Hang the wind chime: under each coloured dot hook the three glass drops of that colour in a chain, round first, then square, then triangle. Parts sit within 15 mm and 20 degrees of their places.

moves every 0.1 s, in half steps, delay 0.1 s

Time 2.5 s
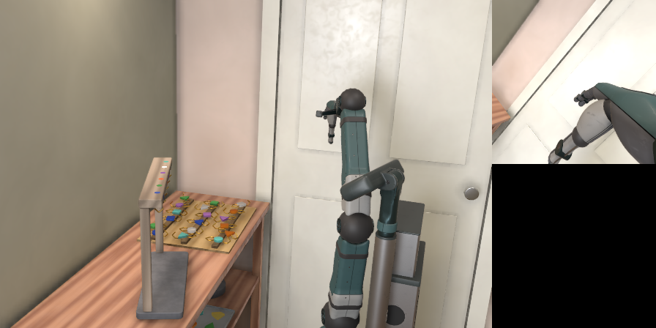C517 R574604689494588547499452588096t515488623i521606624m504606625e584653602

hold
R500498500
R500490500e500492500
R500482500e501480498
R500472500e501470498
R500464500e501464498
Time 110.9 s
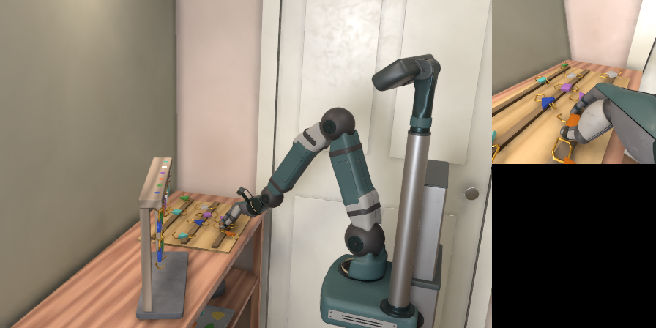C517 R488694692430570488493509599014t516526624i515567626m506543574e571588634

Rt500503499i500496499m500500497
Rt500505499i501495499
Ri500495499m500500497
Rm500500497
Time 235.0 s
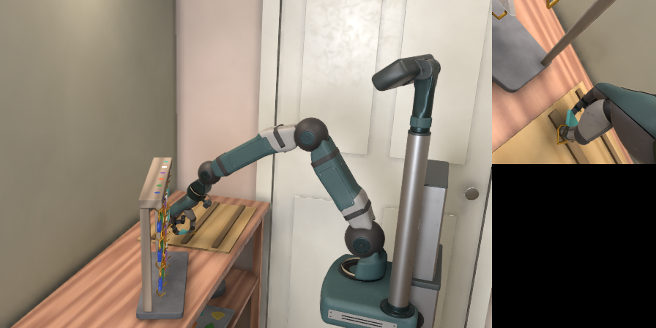C517 R456689667513597519401512507016t515525624i515568625m506543569e553595631

R510466484472548507500
R513476481467558510500
R516484480462564510500
R519490477460570511500
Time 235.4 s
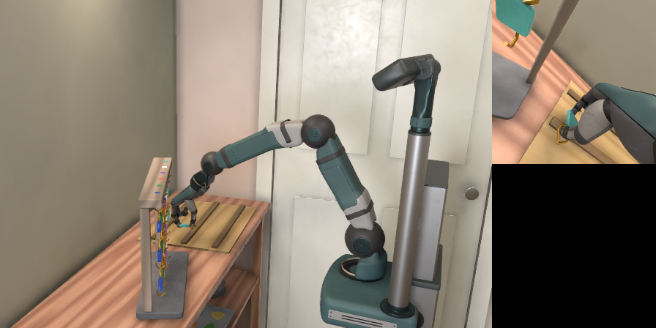C517 R458682663510599496407510536016t515525624i515568625m506543569e557592629

R519494475460570511500
R518494473460572511500
R519492471460572511500
R518492468460572511500
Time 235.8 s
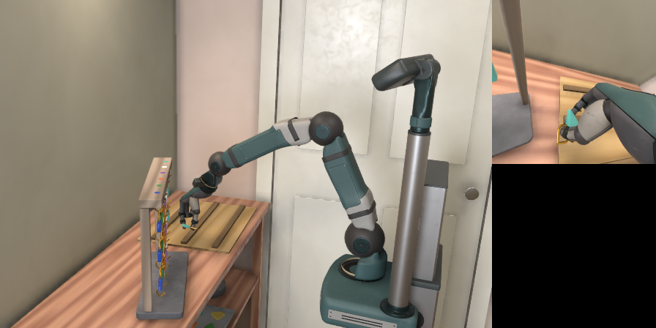C517 R462680656489593465439522576016t515525624i515568625m506543569e564589626

R515490465460572511500
R512488460458570511500
R512484455459570509500
R512484453458570511500
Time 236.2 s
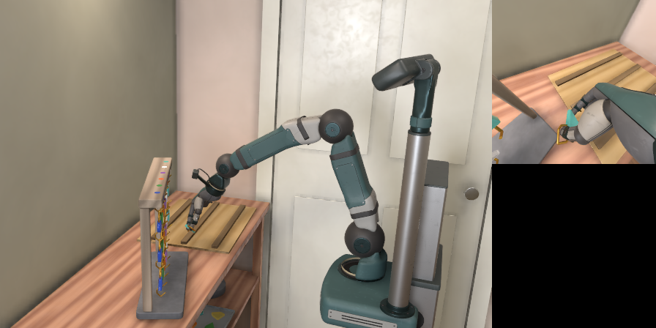C517 R464677648460578452479543588016t515525624i515568625m506543569e571586622

R512486455458572511500
R515490459458572511500
R516492461458572511500
R518494462458570511500
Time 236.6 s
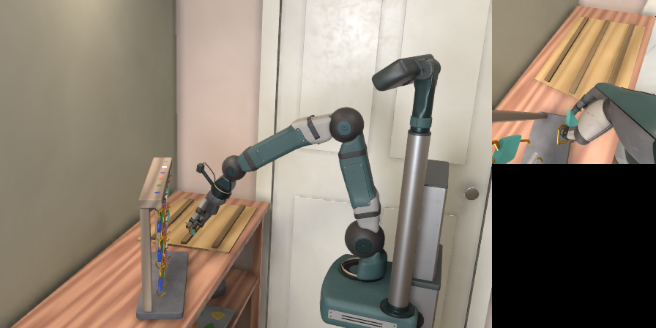C517 R465674641435563457512564576016t515525624i515568625m506543569e575585620

R517498464460568511500
R511498468462560510500
R504498472467552510500
R495500477472544507500
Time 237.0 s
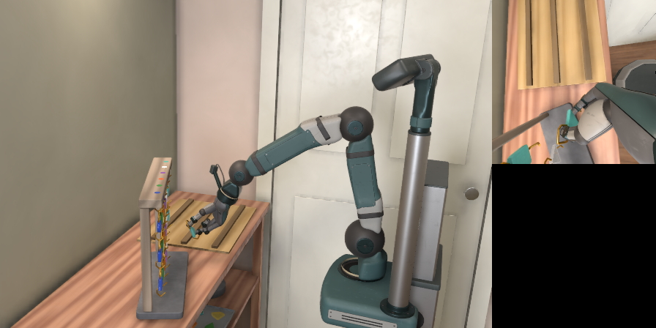C517 R468673634414547478535584542015t515525624i515568625m506543569e581584617

R488500481477534505500
R482498485484520503500
R480498491491510501500
R485500495
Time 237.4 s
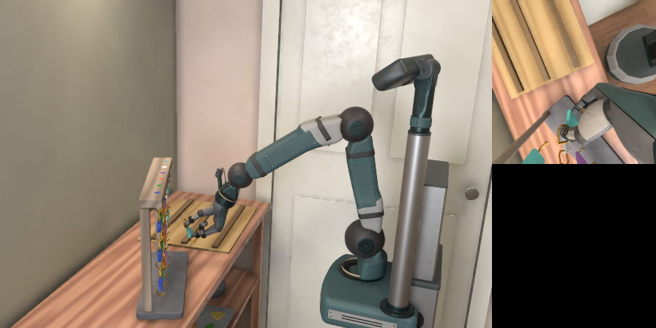C517 R465672631409541494539590518015t515525624i515568625m506543569e579584616

hold
R500500500499500502500
hold
hold
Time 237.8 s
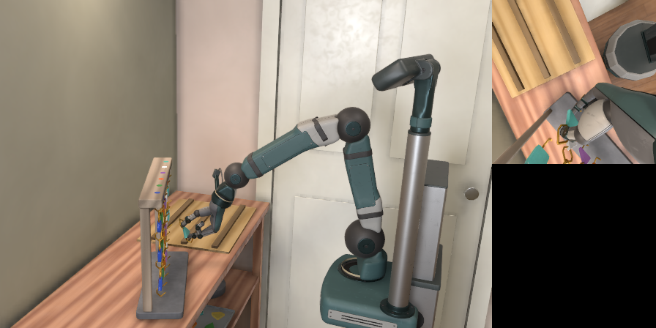C517 R464672631409540494539591517015t515525624i515568625m506543569e578584616

R494500500500498500500
R487502502502496501500
R482504502502496501500
R480506503502496501500
